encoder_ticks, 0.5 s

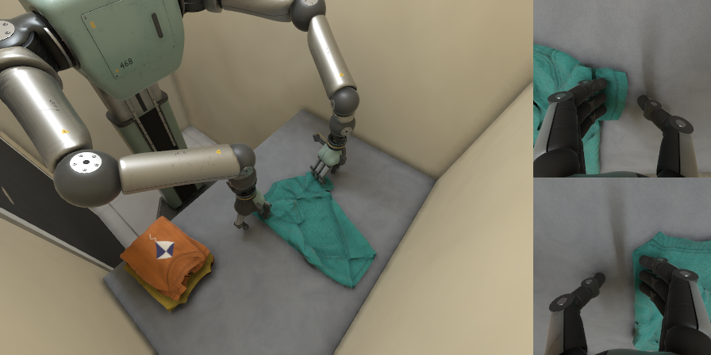R joints 79 15 -105 85 -69 -13 72, 529 -47 25, 9 0 -100, 6 100 1, 49, tips 0 -34 145, 23 33 147, 0 33 147, -23 33 147. L joints 85 31 -116 68 -59 8 20, 620 261 24, 2 -6 -100, 34 94 -5, 45, tips 0 32 145, 23 -30 147, 0 -30 147, -23 -30 147. Torso joints 789. Base. Camera 805 -291 785, -37 43 -82, 77 64 -2
2950,2221,848,3012,1266,1895,2871,49,0,-34,145,23,33,147,0,33,147,-23,33,147,3017,2403,730,2818,1382,2142,2273,45,0,32,145,23,-30,147,0,-30,147,-23,-30,147,789,0,0,2048

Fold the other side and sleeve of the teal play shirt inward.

2950,2188,842,2966,1239,1919,2867,50,0,-35,145,23,32,147,0,33,147,-23,33,147,3014,2400,729,2813,1384,2143,2272,45,0,32,145,23,-30,146,0,-31,147,-23,-30,146,789,0,0,2048
